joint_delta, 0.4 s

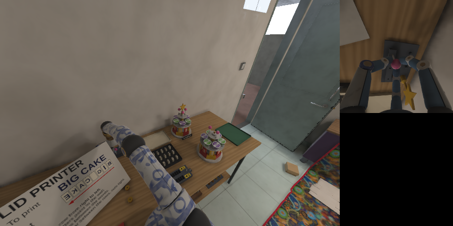R joints -13 66 7 44 -8 60 37, 716 181 66, 17 4 -99, 94 -32 15, 18, tips 0 -18 146, 14 8 147, -15 8 147. Torso joints 524. Base. Camera 17 107 769, 72 -42 -55, -50 -87 0

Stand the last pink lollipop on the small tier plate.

R501494500502501504499485t500508497i488493494m512494494 B500500500
